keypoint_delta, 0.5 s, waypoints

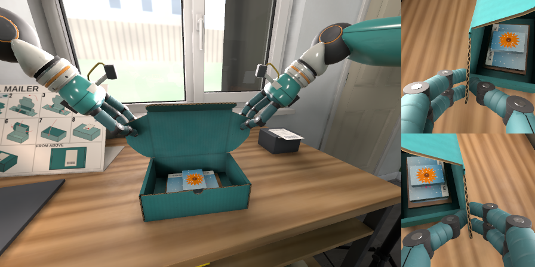R 120 119 397, -61 76 22, 4 -25 97, 0, tips 0 -7 145, 12 7 146, -12 7 147. L -167 122 352, 52 76 38, 32 24 -92, 0, tips 0 7 145, 12 -7 146, -12 -7 146. Base. Head 0 20. Camera 1070, 0 35 94, 100 0 0

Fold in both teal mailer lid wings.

R481506457513490560533494554t500524486i500483491m500479489 L531506464469490552452494541t500477486i500516491m500520490 B500500500 E501500
